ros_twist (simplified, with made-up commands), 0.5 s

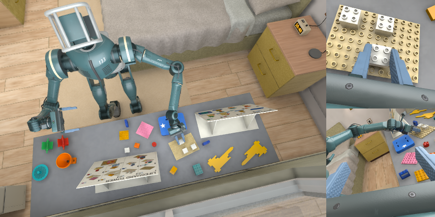R 415 -139 301, 1 99 -11, 95 -4 -30, 110. L 621 433 37, 71 16 -68, 21 -98 0, 30. Base. Camera 827 287 1256, -36 6 -93, 21 98 -2

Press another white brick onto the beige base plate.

right_twist: {linear: {x: 0.000, y: 0.000, z: 0.000}, angular: {x: 0.00, y: 0.00, z: 0.00}}
right_gripper: {position: 0.110}
left_twist: {linear: {x: 0.001, y: -0.001, z: -0.010}, angular: {x: 0.00, y: 0.00, z: 0.02}}
left_gripper: {position: 0.017}
cmd_vel: {linear: {x: 0.000, y: 0.000}, angular: {z: 0.000}}
